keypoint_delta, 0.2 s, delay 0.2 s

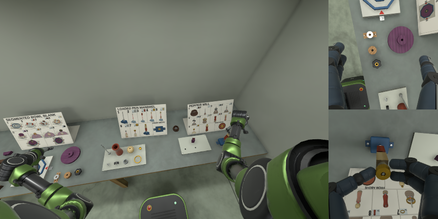R 525 845 472, -7 100 -3, -95 -7 -32, 21, tips 0 -20 129, 12 18 131, -12 18 131. L -731 768 233, -36 93 10, 8 -8 99, 126, tips 0 75 145, 12 -74 147, -12 -74 147. Base. Camera 1037, 0 77 64, 100 0 0

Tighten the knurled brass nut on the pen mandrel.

R498499502496499509518501488t500500500i500494500m500496500 L500500500 B500500500
